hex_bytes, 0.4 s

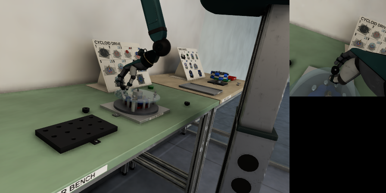R -70 209 875, -28 93 -24, -65 0 76, 36, tips 16 21 124, 24 72 125, 6 73 125. Base. Camera 297, 3 27 96, 99 -12 0

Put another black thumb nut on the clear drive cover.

94F7DD72C84574A6979477F57E480080081B80080081C801800800800
